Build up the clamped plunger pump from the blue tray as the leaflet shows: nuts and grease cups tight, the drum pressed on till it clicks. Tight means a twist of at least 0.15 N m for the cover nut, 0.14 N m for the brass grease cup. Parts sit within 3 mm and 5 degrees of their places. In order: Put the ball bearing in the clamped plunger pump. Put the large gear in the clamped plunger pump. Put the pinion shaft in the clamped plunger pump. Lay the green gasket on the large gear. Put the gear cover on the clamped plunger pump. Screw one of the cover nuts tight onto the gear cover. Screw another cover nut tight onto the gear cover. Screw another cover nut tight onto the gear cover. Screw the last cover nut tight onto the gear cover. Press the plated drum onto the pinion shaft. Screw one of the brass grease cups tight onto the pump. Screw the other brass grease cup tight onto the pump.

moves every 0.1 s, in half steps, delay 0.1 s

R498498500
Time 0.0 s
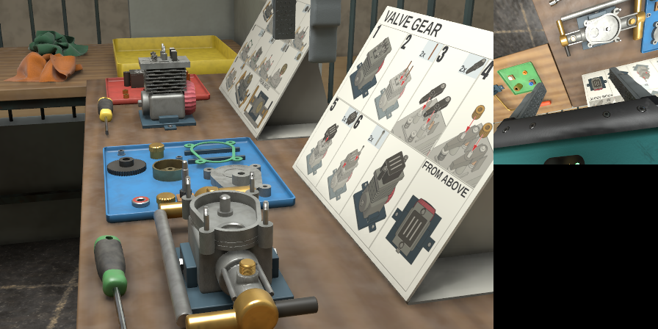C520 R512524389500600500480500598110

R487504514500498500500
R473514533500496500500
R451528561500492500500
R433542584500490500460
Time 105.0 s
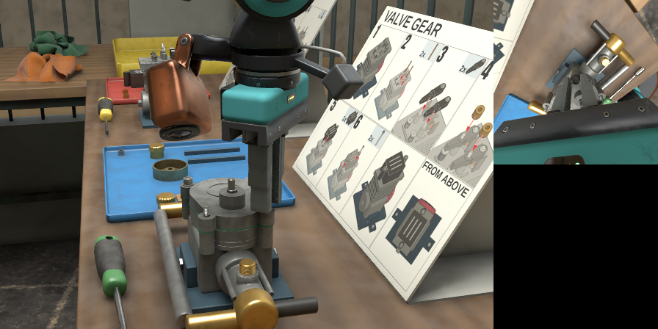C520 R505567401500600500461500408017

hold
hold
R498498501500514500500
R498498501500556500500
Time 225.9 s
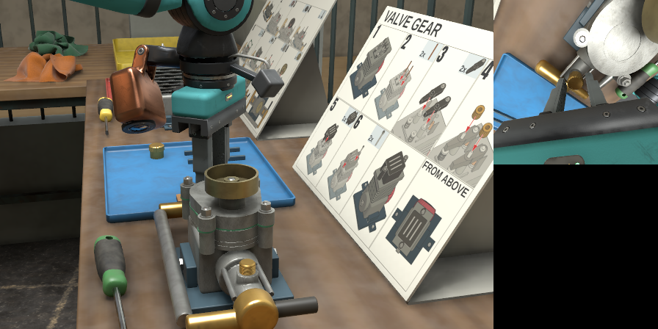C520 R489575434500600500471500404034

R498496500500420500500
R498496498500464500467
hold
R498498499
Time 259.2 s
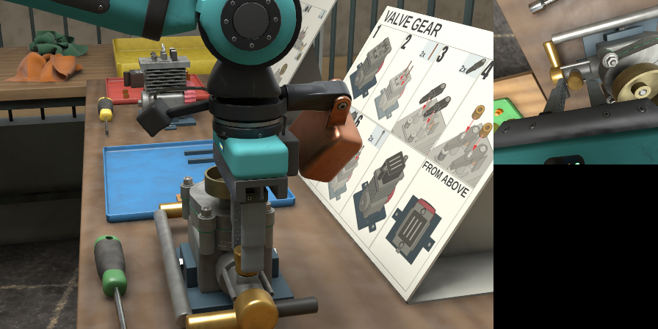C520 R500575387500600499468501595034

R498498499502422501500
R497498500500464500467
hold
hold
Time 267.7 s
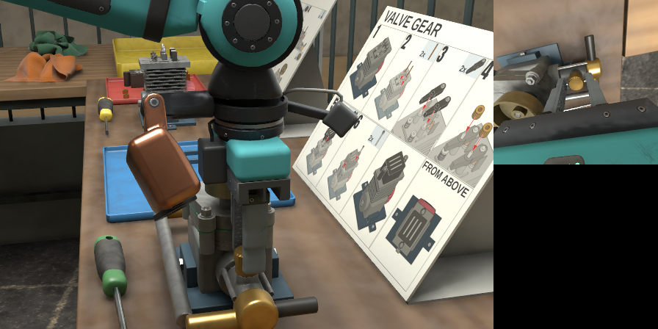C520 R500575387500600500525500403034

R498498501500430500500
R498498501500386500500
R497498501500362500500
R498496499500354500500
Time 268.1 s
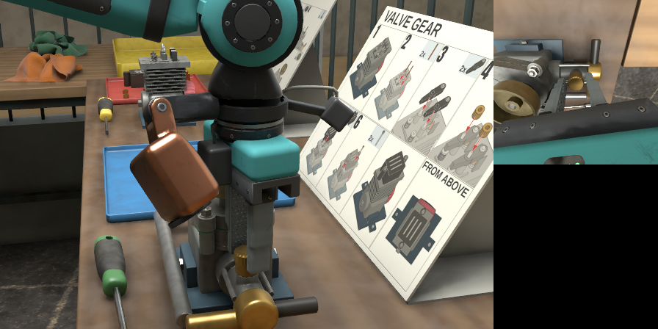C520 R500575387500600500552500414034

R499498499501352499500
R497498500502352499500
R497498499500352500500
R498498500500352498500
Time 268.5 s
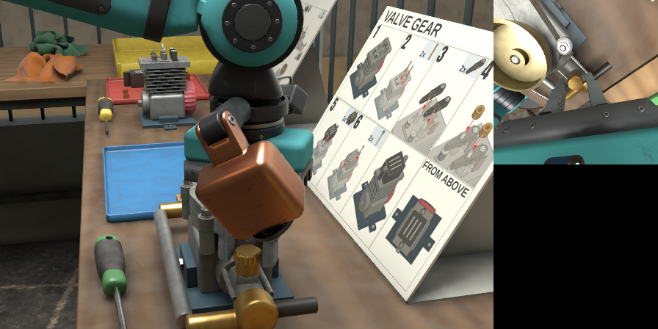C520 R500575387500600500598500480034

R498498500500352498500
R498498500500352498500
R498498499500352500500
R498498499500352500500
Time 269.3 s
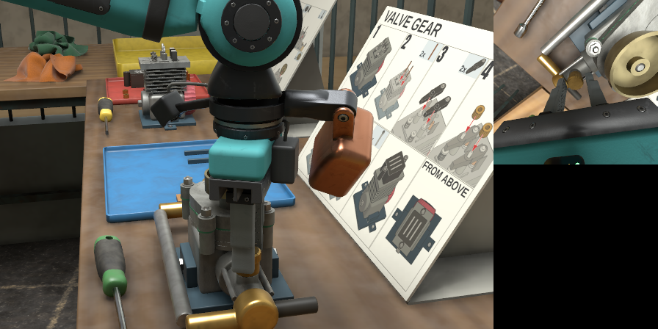C520 R500575387500600500509500600034

R498498500502352500500
R498498499502378501500
R498498499502422501500
R498498499500464500467
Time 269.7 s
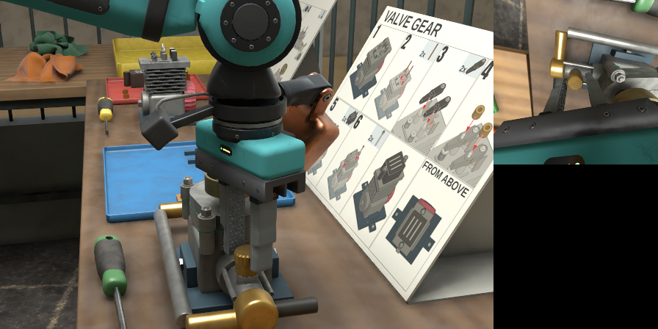C520 R500575387500600500434500575034

hold
hold
hold
R497498500500526500500
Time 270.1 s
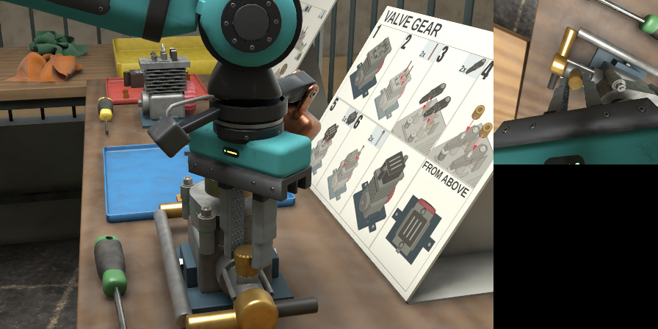C520 R500575387500600500423500563025

R497498500500570500500
R497498500500612500500
R497498500500638500500
R497498501500646500500
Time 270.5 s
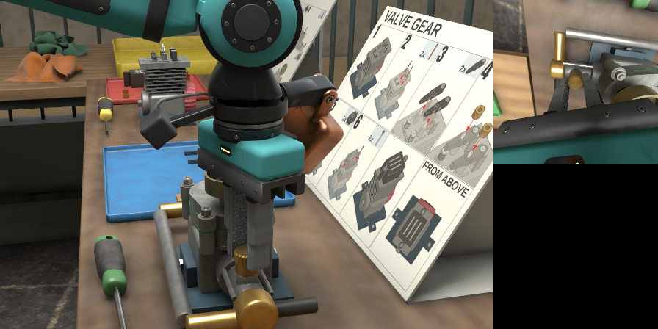C520 R500575387500600500453500588025

R497498501500648500500
R498498500500648500500
R498498500500650500500
R498498500500650500500
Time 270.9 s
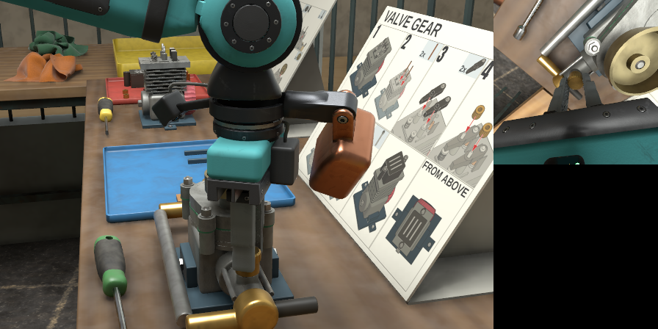C520 R500575387500600500533500594025

R498498501500648500500
R498498501500648500500
R499498502500648500500
R499498502500648500500
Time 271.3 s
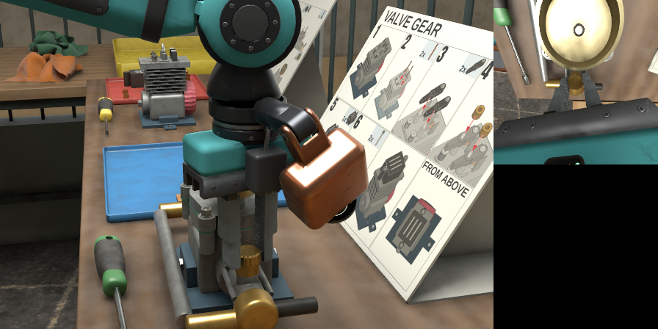C520 R500576387500600500588500547025

R498498501500648500500
R498498502500648500500
R498498502500648500500
R499498503500648500500
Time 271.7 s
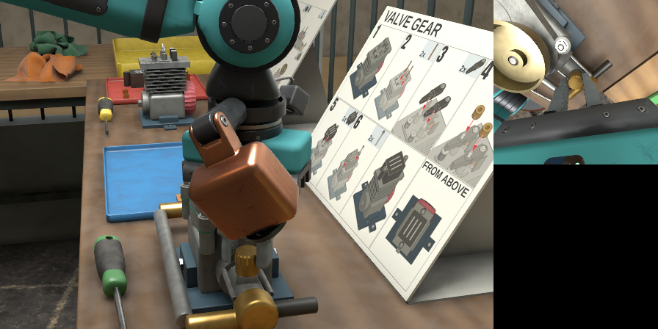C520 R500576387500600500590500457025

R499498503500648500500
R499498501500624500500
R499498502500578500500
R499498502500536500500
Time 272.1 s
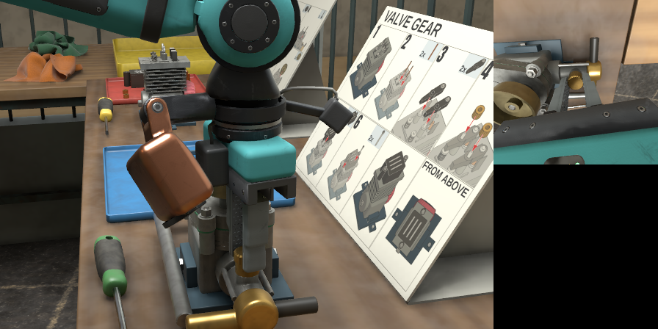C520 R500576387500600500534500406025

hold
hold
hold
R500498500500500500510
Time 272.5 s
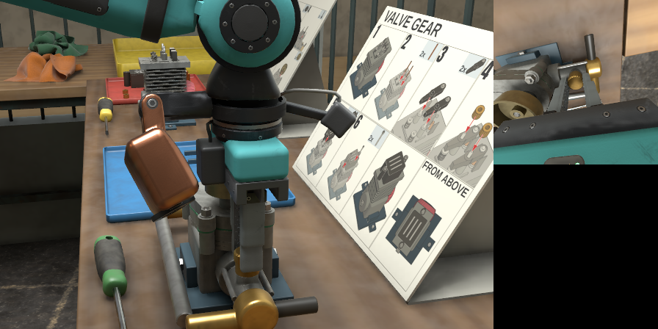C520 R500576387500600500525500403025

R500498500500498500509
hold
hold
R498496501500492500500
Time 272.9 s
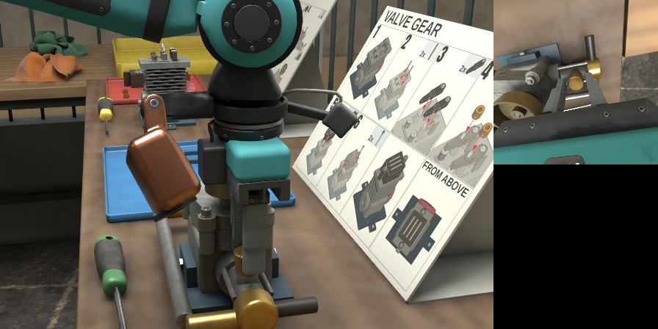C520 R500576387500600500525500403034

R498496501500454500500
R498498501500408500500
R498498499500372500500
R498498499500358500500
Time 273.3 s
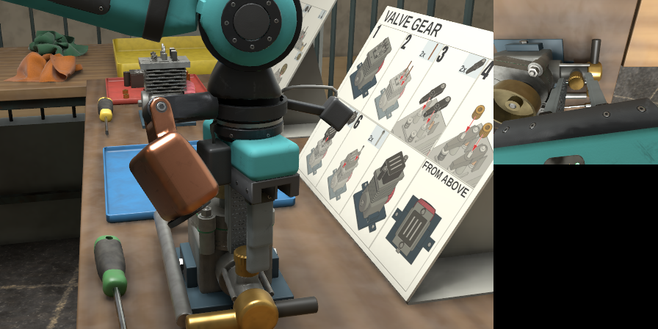C520 R500575387500600500552500415034

R498498499500354500500
R497498500500352500500
R498498501502352499500
R498498501502352499500
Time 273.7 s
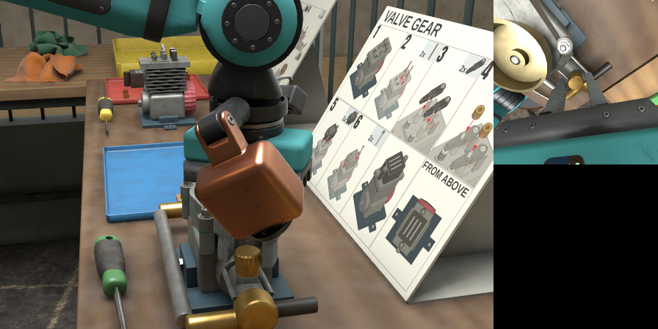C520 R500575387500600500598500480034

R498498500500352500500
R498498500500352498500
R498498499501352498500
R498498499501352498500
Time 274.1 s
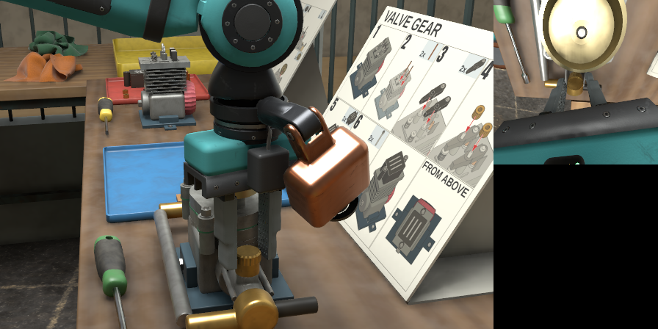C520 R500576387500600500580500560034

R499498499500352500500
R497498500500352500500
R498498501500352500500
R498498500500352500500
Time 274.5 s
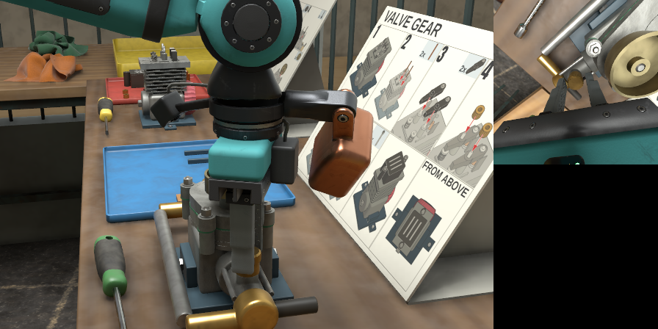C520 R500576387500600500510500600034

R498498500500352500500
R498498500500360500500
R498498499502398501500
R498498499502444501467
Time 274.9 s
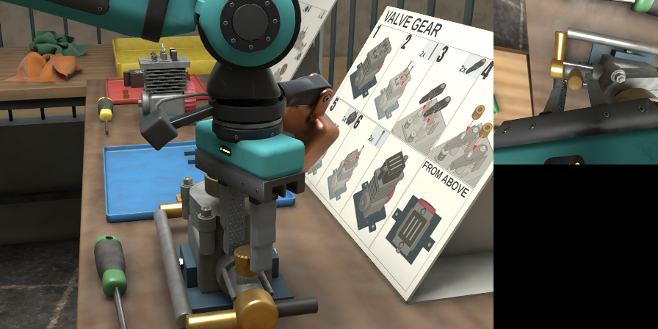C520 R500575387500600499434501575034

hold
R500498500500496500500
hold
R498498501500508500500
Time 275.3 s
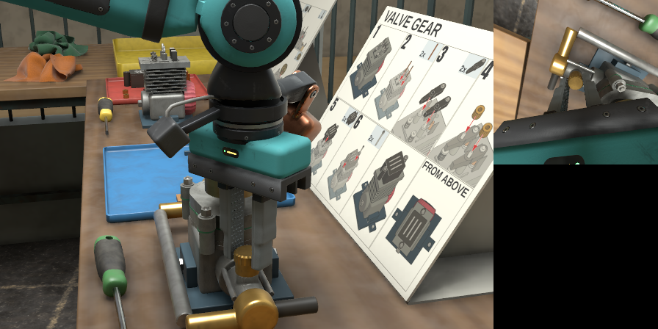C520 R500575387500600500423500564025

R498498501500546500500
R498498501500592500500
R499498501500628500500
R497498500500644500500
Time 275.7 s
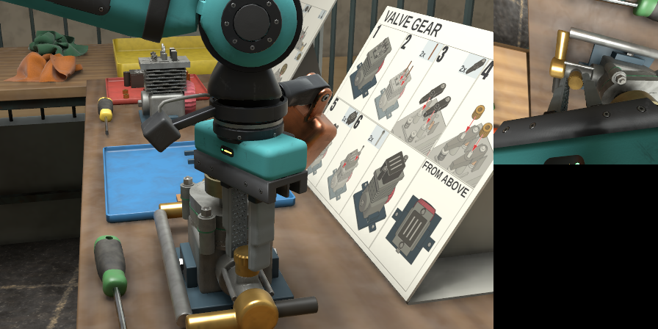C520 R500576387500600500444500583025

R497498501500648500500
R498498499500648500500
R498498500500648500500
R498498500500648500500
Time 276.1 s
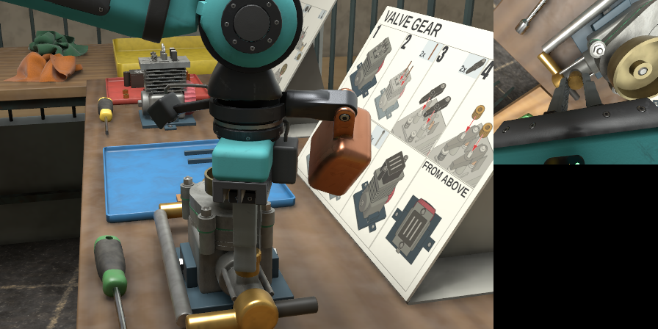C520 R500576387500600500524500597025

R498498501500648500500
R498498501500648500500
R499498501500648500500
R499498502500648500500
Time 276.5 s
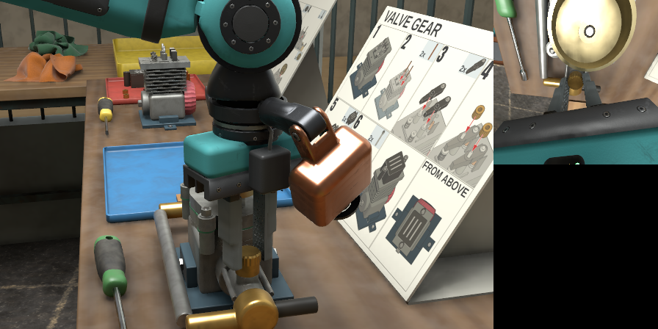C520 R500576387500600500588500548025

R499498502500648500500
R498498502500648500500
R498498502500648500500
R498498500500648500500
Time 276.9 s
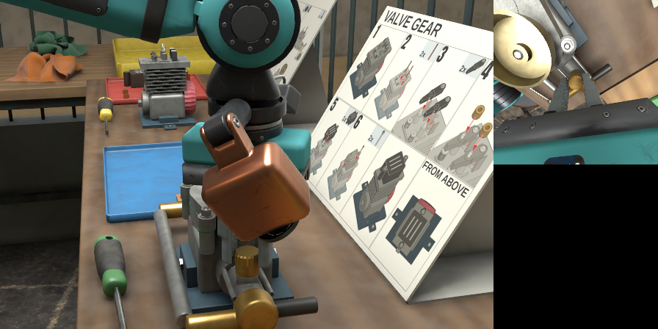C520 R500576387500600500594500467025

R498498501500648500500
R498498501500642500500
R499498502500602500500
R499498502500558500500
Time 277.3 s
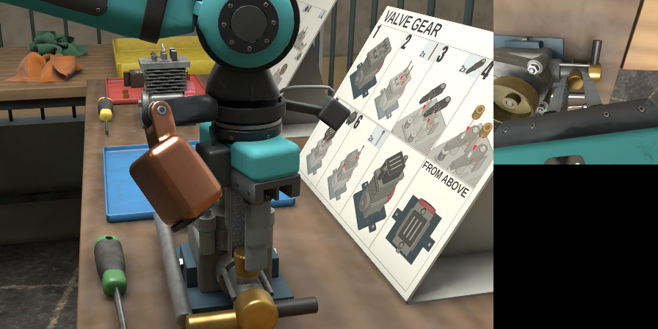C520 R500576387500600500540500408025

hold
hold
hold
hold
R500498500500500500510
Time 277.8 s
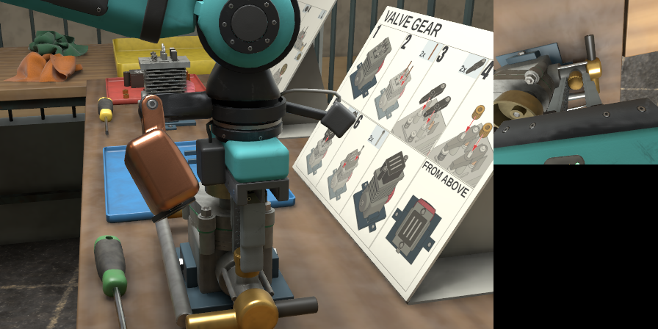C520 R500576387500600500525500403025

R500498500500500500509
hold
hold
R498498500500486500500
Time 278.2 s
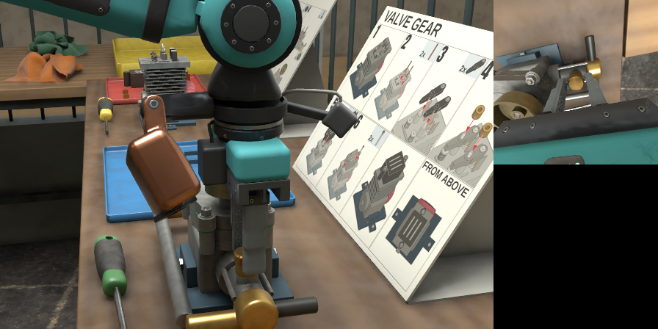C520 R500576387500600500525500403034

R498498501500458500500
R498498501500432500500
R497498501500418500500
R498498499500428500500
